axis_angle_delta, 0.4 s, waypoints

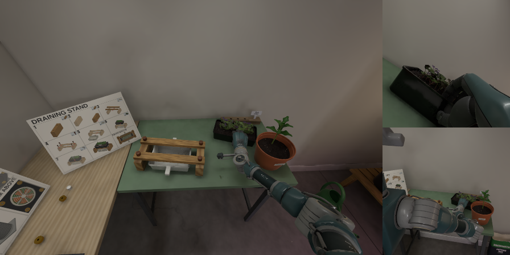R 719 -289 49, 71 -15 -69, 68 -13 72, 24, tips 15 28 124, 21 67 125, 4 66 125, -13 66 122, -27 69 110. Base. Head -3 43. Camera 137 -8 693, 73 -3 -68, -5 -100 0

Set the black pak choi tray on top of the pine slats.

gripper: 1.5; thumb: 0.0 0.4 0.0; index: 0.0 -0.6 0.0; middle: 0.0 -0.2 0.0; ring: 0.0 -0.8 0.0; little: 0.0 -0.9 0.0
head: 0.1 0.0
